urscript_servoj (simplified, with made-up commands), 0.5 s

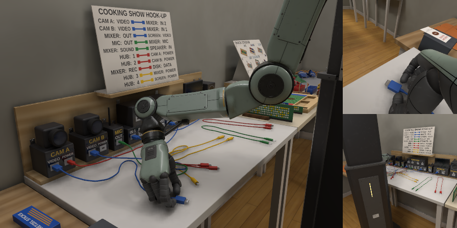R joints 39 8 72 34 -102 -87, 386 -112 2, -33 19 -93, 56 83 -3, 15, tips 22 33 129, 23 81 131, 7 52 89, -13 48 80. Torso joints 812. Base. Camera 624 500 426, -33 -90 -27, -94 35 -1
servoj([0.6843, 0.1404, 1.2497, 0.5970, -1.7834, -1.5210])
rq_move(222)
set_thumb([0.022, 0.033, 0.129])
set_index([0.023, 0.081, 0.131])
set_middle([0.007, 0.052, 0.089])
set_ring([-0.013, 0.048, 0.080])
set_torso([0.812])
set_base([0.000, 0.000, 0.0000])

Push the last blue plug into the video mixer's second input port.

servoj([0.6833, 0.1382, 1.2519, 0.5974, -1.7828, -1.5200])
rq_move(241)
set_thumb([0.022, 0.037, 0.129])
set_index([0.024, 0.072, 0.131])
set_middle([0.007, 0.053, 0.088])
set_ring([-0.013, 0.048, 0.079])
set_base([0.000, 0.000, 0.0001])
